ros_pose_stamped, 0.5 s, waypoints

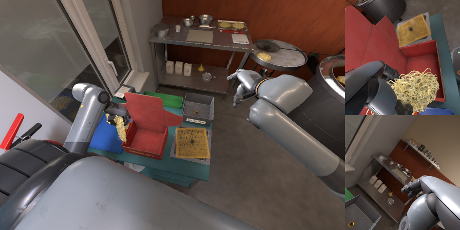R 558 -62 433, 31 12 -94, 88 34 33, 96, tips 17 -13 122, 29 106 123, 6 107 125, -18 107 121. L 332 407 241, -19 23 -95, -66 69 30, 29, tips 18 -26 123, 26 -71 125, 6 -71 125, -15 -71 121. Base. Head 22 55. Camera 117 28 797, 53 21 -82, 37 -93 0
right_pose: {position: {x: 0.5582, y: -0.0622, z: 0.4331}, orientation: {x: 0.557, y: 0.813, z: 0.139, w: 0.095}}
right_gripper: {position: 0.0960}
right_thumb: {thumb_x: 0.0169, thumb_y: -0.0128, thumb_z: 0.1219}
right_index: {index_x: 0.0291, index_y: 0.1060, index_z: 0.1235}
right_middle: {middle_x: 0.0056, middle_y: 0.1070, middle_z: 0.1246}
right_ring: {ring_x: -0.0180, ring_y: 0.1068, ring_z: 0.1211}
left_pose: {position: {x: 0.3315, y: 0.4067, z: 0.2415}, orientation: {x: 0.370, y: -0.917, z: -0.142, w: 0.048}}
left_gripper: {position: 0.0292}
left_thumb: {thumb_x: 0.0177, thumb_y: -0.0257, thumb_z: 0.1229}
left_index: {index_x: 0.0258, index_y: -0.0714, index_z: 0.1247}
left_middle: {middle_x: 0.0056, middle_y: -0.0714, middle_z: 0.1245}
left_ring: {ring_x: -0.0148, ring_y: -0.0713, ring_z: 0.1211}
base: {forward: 0.0000, left: 0.0000, turn_left: 0.000}
head: {pan: 0.382, tilt: 0.959}

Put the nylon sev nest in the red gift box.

right_pose: {position: {x: 0.5582, y: -0.0628, z: 0.4333}, orientation: {x: 0.557, y: 0.813, z: 0.140, w: 0.095}}
right_thumb: {thumb_x: 0.0168, thumb_y: -0.0127, thumb_z: 0.1219}
right_index: {index_x: 0.0291, index_y: 0.1059, index_z: 0.1235}
left_pose: {position: {x: 0.3502, y: 0.3674, z: 0.2420}, orientation: {x: 0.191, y: -0.965, z: -0.175, w: 0.025}}
left_gripper: {position: 0.0148}
left_thumb: {thumb_x: 0.0177, thumb_y: -0.0358, thumb_z: 0.1209}
left_index: {index_x: 0.0247, index_y: -0.0642, index_z: 0.1233}
left_middle: {middle_x: 0.0056, middle_y: -0.0677, middle_z: 0.1235}
left_ring: {ring_x: -0.0148, ring_y: -0.0696, ring_z: 0.1203}
